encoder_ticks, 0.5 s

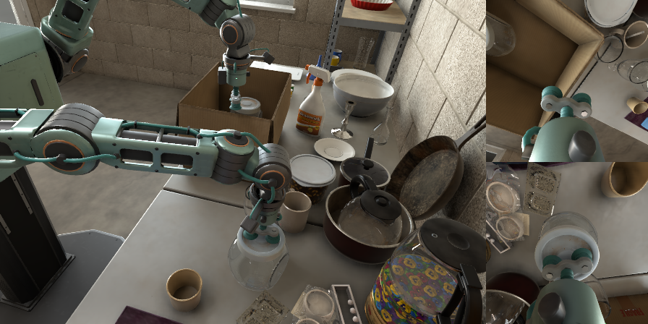R joints 98 -17 3 21 3 -76 -81, 728 -43 870, 0 0 -100, -100 -9 0, 0. L joints 144 -10 -22 94 -34 -49 -149, 572 270 1011, 2 -1 -100, 29 -96 1, 40. Torso joints 593. Camera 776 -494 1411, -17 78 -61, 96 26 6
3162,1851,2084,2292,2087,1182,1128,0,3690,1931,1797,3113,1662,1491,354,40,593

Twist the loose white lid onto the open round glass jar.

3094,1837,2075,2170,2180,1127,1739,0,3687,1932,1797,3109,1663,1488,355,40,593
